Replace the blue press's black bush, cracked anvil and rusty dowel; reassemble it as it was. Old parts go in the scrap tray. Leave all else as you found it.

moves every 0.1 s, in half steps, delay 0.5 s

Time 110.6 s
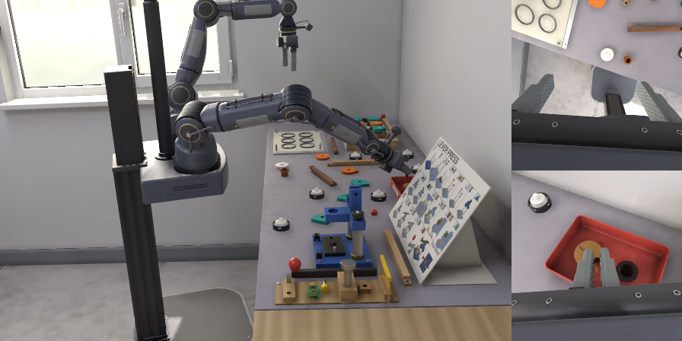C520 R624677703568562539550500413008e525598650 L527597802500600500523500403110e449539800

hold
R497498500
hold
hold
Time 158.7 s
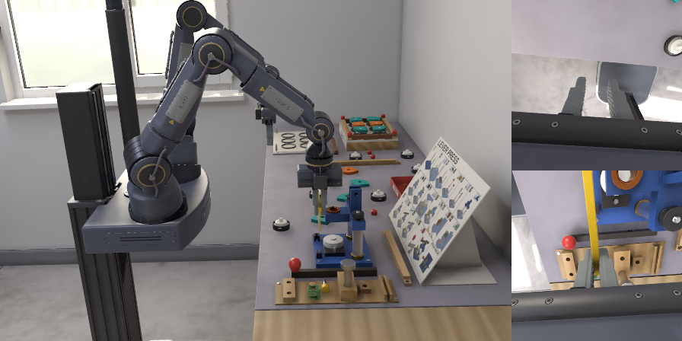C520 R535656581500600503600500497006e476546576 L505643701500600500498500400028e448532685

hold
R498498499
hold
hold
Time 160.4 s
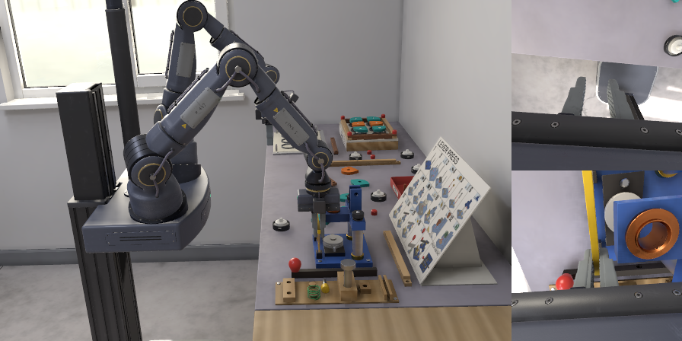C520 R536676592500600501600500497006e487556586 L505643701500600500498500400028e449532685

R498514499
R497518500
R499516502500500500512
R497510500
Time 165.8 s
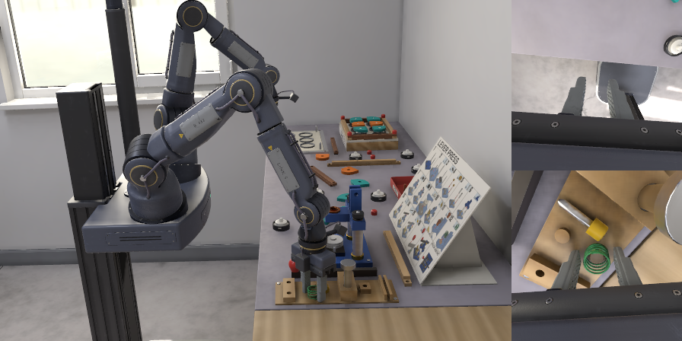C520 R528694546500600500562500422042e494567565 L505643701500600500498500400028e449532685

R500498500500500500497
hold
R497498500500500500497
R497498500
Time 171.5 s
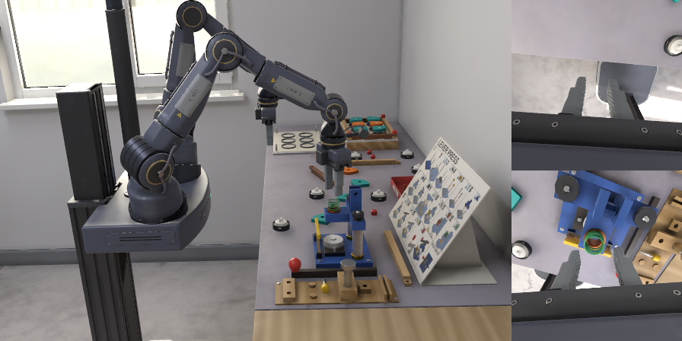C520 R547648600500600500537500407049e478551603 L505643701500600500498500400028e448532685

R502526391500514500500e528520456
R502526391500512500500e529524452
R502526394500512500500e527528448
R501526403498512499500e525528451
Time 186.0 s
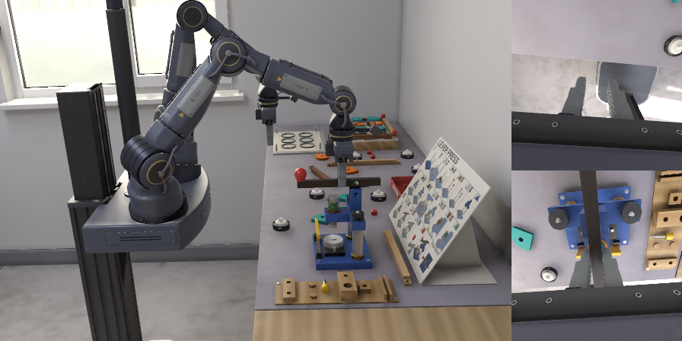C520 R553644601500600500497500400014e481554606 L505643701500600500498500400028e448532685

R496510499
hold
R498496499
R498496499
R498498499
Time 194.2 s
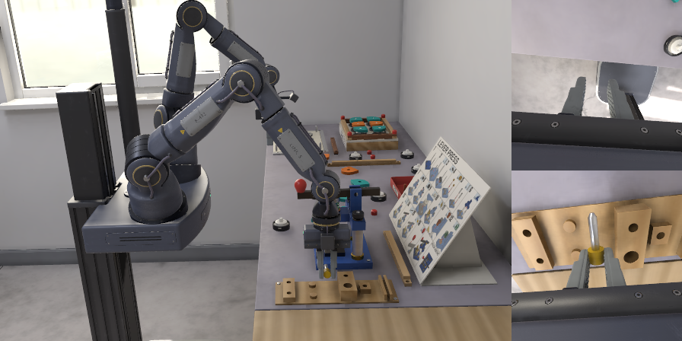C520 R538682552500599488600500495018e492562573 L505643701500600500498500400028e448532685

R536442542507500500500
R531464536
R532482537504500498500
R536494545503498500500
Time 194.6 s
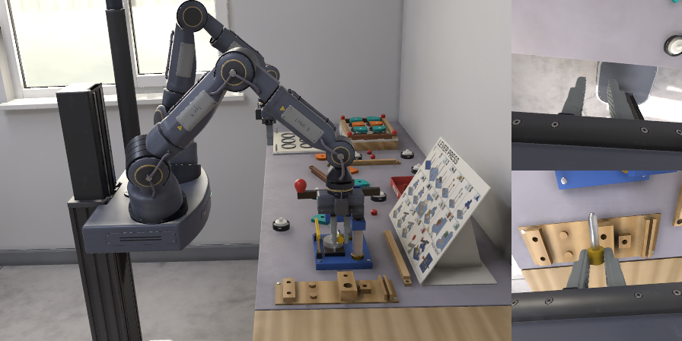C520 R549661564500600494600500496018e486555576 L505643701500600500498500400028e448532685

R526502545503498500500
R516506542
R504502525
hold
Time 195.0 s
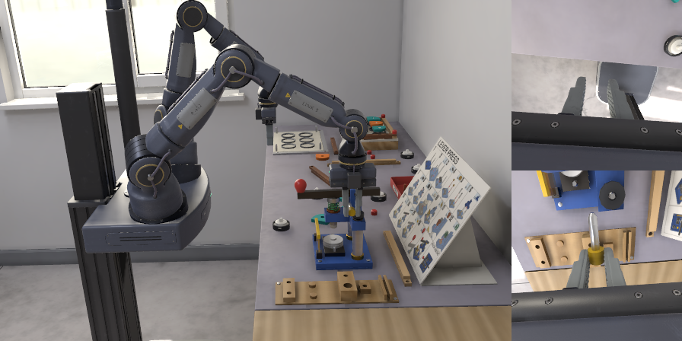C520 R556651571500600498600500497018e487556579 L505643701500600500498500400028e448532685

hold
R498500499
R499500502
R499500512503502500500
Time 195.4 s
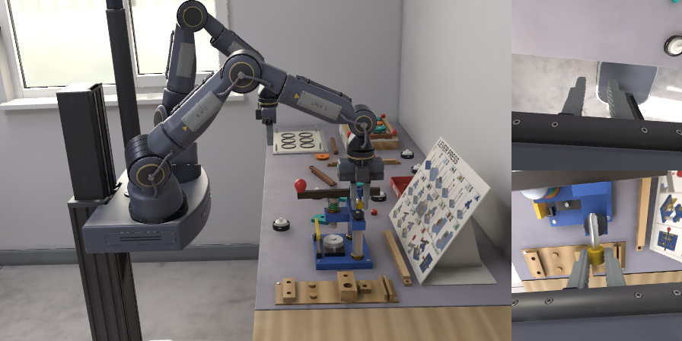C520 R562651580500600499600500498018e490559582 L505643701500600500498500400028e448532685

R498500523
R497500528
R498498526
R500500520
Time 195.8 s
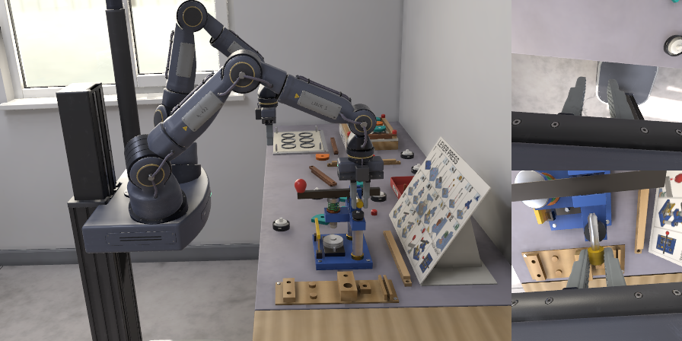C520 R562651581500600499600500498018e490559583 L505643701500600500498500400028e448532685

hold
R500500507
hold
R498500509
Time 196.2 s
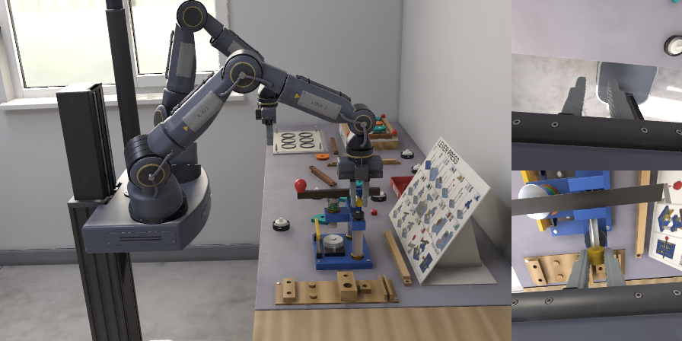C520 R562651584500600500600500497018e490559584 L505643701500600500498500400028e448532685

R499500522
R500500537
R500500543
R500500537
R499500532
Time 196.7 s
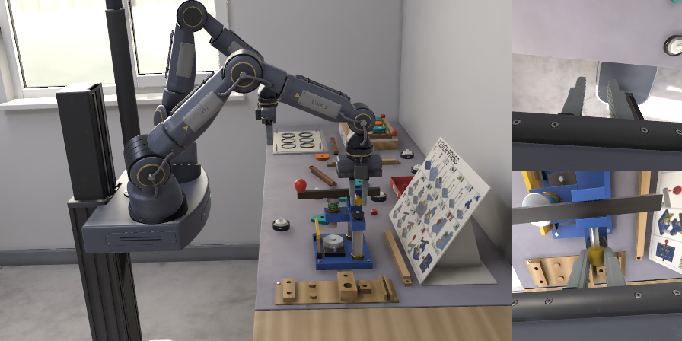C520 R562651586500600500600500497018e491560585 L505643701500600500498500400028e449532685

R500500527
R500500520
hold
R500502517
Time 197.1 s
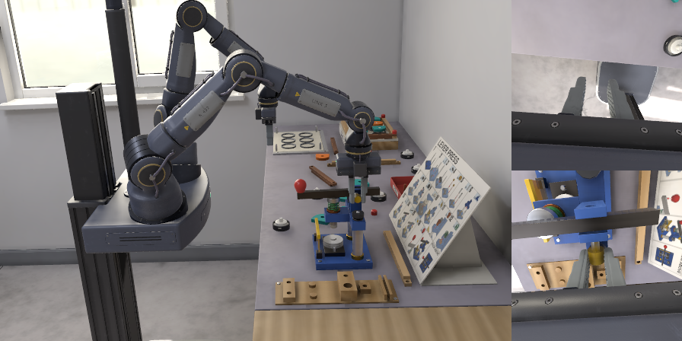C520 R562651591500600500600500497018e491560587 L505643701500600500498500400028e449532685

hold
hold
R498502509
R499502502506498499516
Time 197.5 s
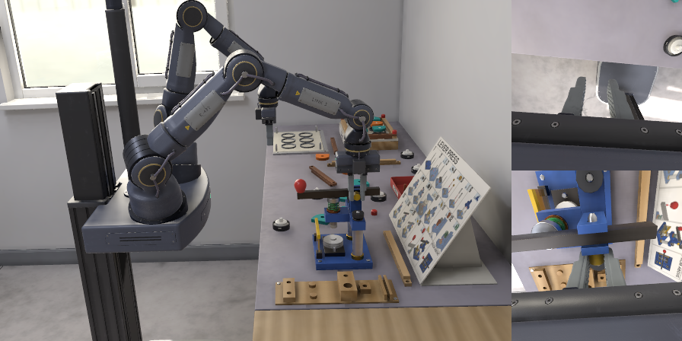C520 R562651594500600499600500496018e491560589 L505642701500600500498500400028e449532685

R498502499
R500502500503500500500
hold
R498498499
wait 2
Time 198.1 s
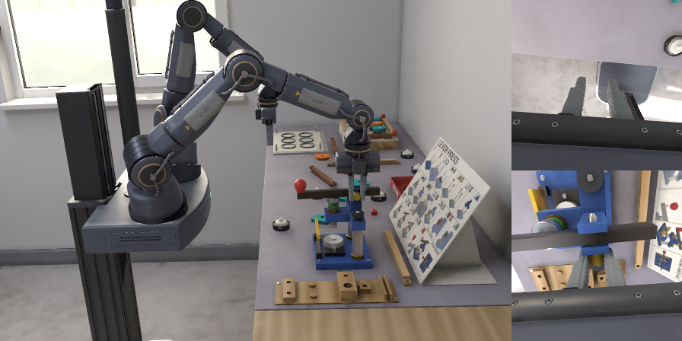C520 R562651594500600501600500497018e491560588 L505643701500600500498500400028e449532685

hold
hold
hold
hold
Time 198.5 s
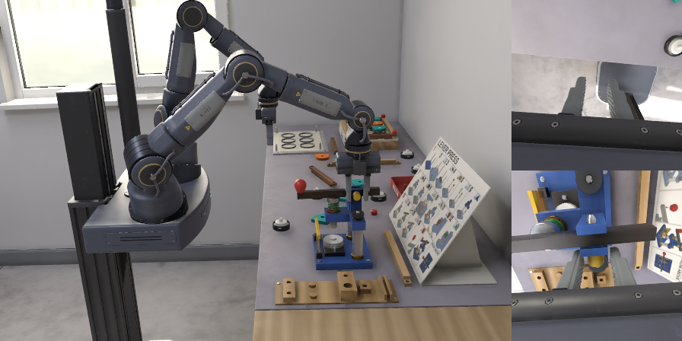C520 R562652594500600501600500497034e491560588 L505643701500600500498500400028e448532685

R497498498
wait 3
R496482495
R493464490500502500500
R485454484500506500500
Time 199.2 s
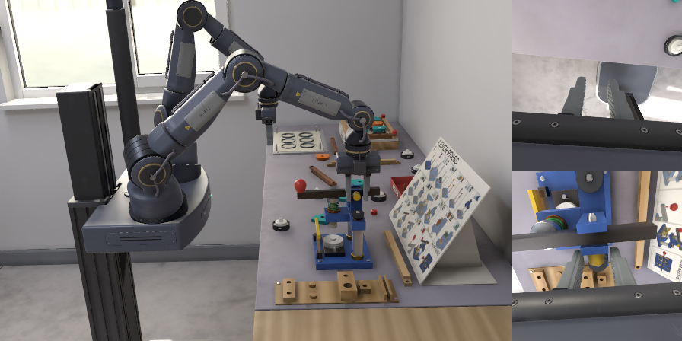C520 R562652593500600501600500497034e491560588 L505643701500600500498500400028e448532685

R473456480500510500526e474472498
R456452472500518500500e459458494
R438448469500526500500
R426444462497532500500
R420442460497534500500
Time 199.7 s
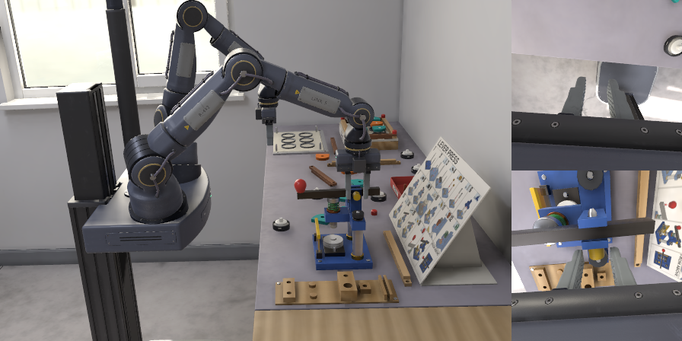C520 R562648592500600501600500496034e489558587 L505643701500600500498500400028e448532685

R423444462499534502500
R431448465499530502500
R444458471499524502500
R460472480500516500500
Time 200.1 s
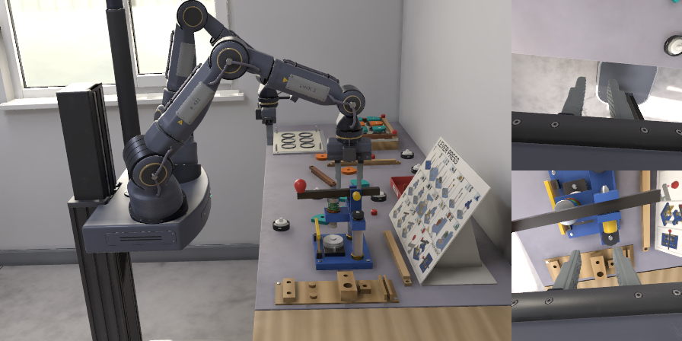C520 R554639587500600501599500485048e481550585 L505643701500600500498500400028e448532685

R478486489500510500500
R491494496
hold
hold
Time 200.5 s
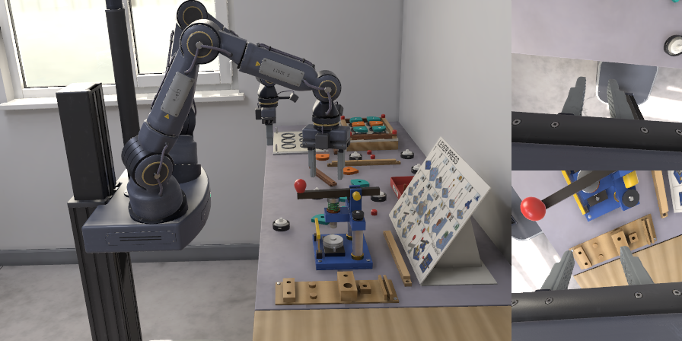C520 R539628579500600500593500462060e466540580 L505643701500600500498500400028e449532685

hold
hold
hold
hold
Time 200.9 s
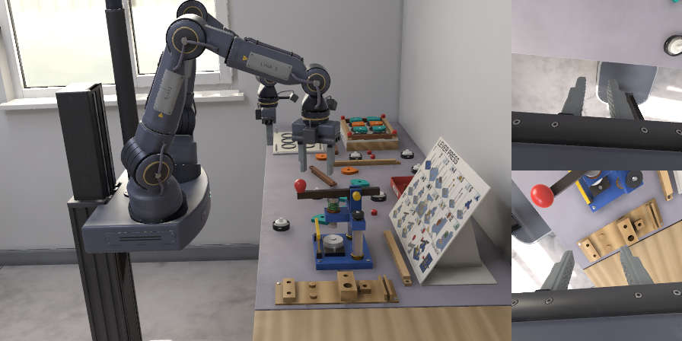C520 R534624576501600500589500454060e460537578 L505643701500600500498500400028e449532685

hold
hold
hold
hold
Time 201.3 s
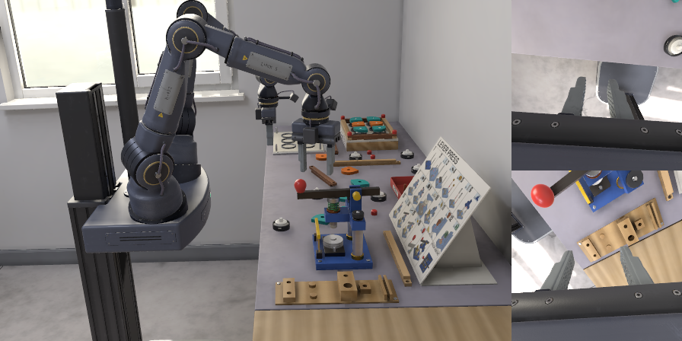C520 R534624577500600500589500455060e460537578 L505643701500600500498500400028e449532685

hold
hold
hold
hold
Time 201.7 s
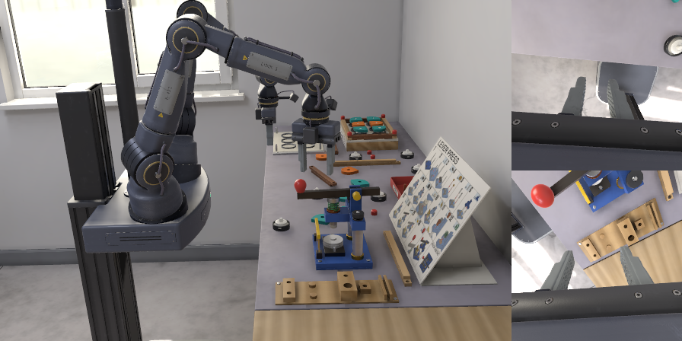C520 R534624577500600500589500455060e460537578 L505643701500600500498500400028e449532685

done
